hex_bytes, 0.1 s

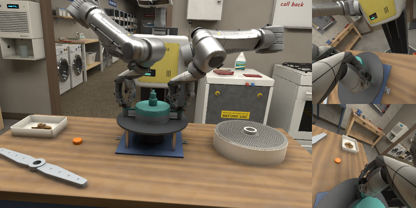R -108 273 835, 0 100 0, -77 0 63, 17, tips 16 33 134, 27 63 134, 3 69 136, -11 47 60. L 100 273 822, -1 100 0, 77 1 -63, 16, tips 16 -32 134, 19 -69 136, 6 -60 133, -11 -47 60. Base. Camera 1245, 1 31 95, 100 -4 0

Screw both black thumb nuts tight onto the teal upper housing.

800800800800800800D62800800800800800800800800800800800800800800800800800800D85800800800800800800800800800800800800800800800
